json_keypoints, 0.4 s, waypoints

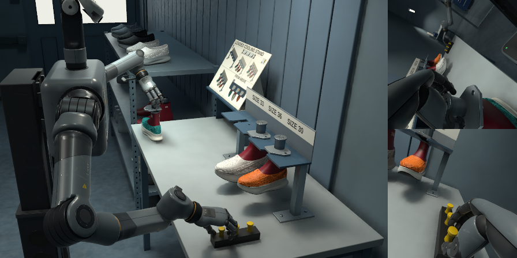R 471 -219 51, 30 23 -93, 95 -17 27, 32, tips 17 23 123, 26 72 125, 6 72 124, -15 72 121. L 334 644 200, 42 -2 -91, -18 98 -11, 45, tips 17 -17 123, 26 -79 125, 6 -78 124, -15 -79 121. Base. Camera 189 -1221 834, 17 91 -38, 98 -18 2
{"right": {"points": [434.8, -246.0, 161.7, 446.1, -214.1, 43.6, 495.8, -223.0, 57.6], "thumb": [17.1, 23.1, 123.3], "index": [25.8, 71.7, 124.6], "middle": [5.6, 72.0, 124.3], "ring": [-14.9, 72.4, 121.2]}, "left": {"points": [283.8, 646.2, 308.6, 327.8, 675.5, 196.1, 339.9, 611.6, 203.2], "thumb": [17.1, -16.5, 123.4], "index": [26.5, -78.9, 124.6], "middle": [5.6, -78.0, 124.1], "ring": [-15.5, -79.3, 121.2]}, "base": [0.0, 0.0, 0.000]}

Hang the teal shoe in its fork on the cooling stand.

{"right": {"points": [434.2, -245.9, 158.8, 445.1, -214.0, 40.3, 498.0, -223.6, 55.8], "thumb": [16.1, 19.2, 123.9], "index": [25.7, 71.9, 124.6], "middle": [5.6, 71.8, 124.2], "ring": [-15.2, 72.3, 121.2]}, "left": {"points": [285.0, 645.5, 309.2, 328.0, 676.1, 196.2, 341.3, 610.3, 203.7], "thumb": [17.1, -14.6, 123.8], "index": [26.8, -78.8, 124.7], "middle": [5.6, -77.8, 124.1], "ring": [-15.8, -79.4, 121.2]}}
